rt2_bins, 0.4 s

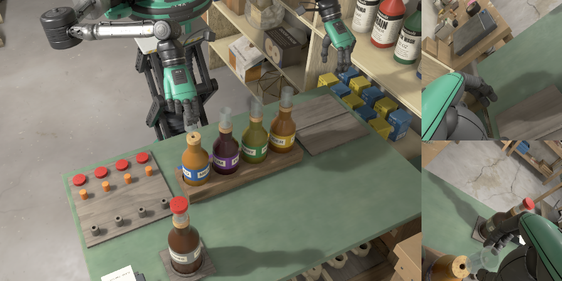R 588 -168 304, -1 0 -100, 99 -14 -1, 27, tips 15 25 124, 24 67 125, 6 66 125, -10 43 56, -22 42 51. L 521 341 257, 0 -1 -100, -100 -7 0, 53, tips 15 -13 124, 24 -80 126, 7 -81 125, -10 -40 66, -22 -40 59. Base. Camera 1367 -437 1043, -65 27 -71, 41 91 -3

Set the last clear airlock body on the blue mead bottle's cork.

0 127 131 113 130 131 130 223 128 128 128 128 128 128 128 128 128 128 128 128 128 128 128 128 128 128 128 128 128 115 128 128 128 128 128 128 128 128 128 128 128 128 128 128 128 128 128 128
